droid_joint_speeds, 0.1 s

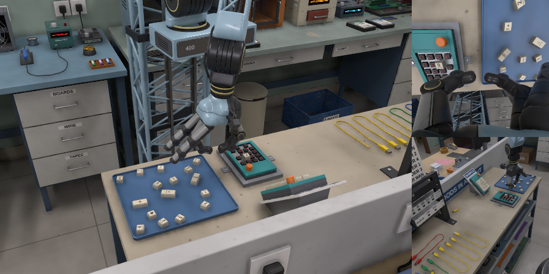R joints -3 38 -28 120 27 27 59, 581 -208 66, -2 -8 -100, -21 -98 8, 16, tips 0 -21 159, 30 124 157, 0 18 160, -30 125 157. Torso joints 563. Camera 1317 -691 686, -71 44 -55, 52 86 1

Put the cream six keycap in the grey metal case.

[0.46, 0.02, -0.02, -0.08, 0.03, 0.06, -0.24, 0.90, 0.000, 0.000, -0.010, 0.000, 0.000, 0.000, 0.000, 0.000, 0.000, 0.000, 0.000, 0.000, 0.000]
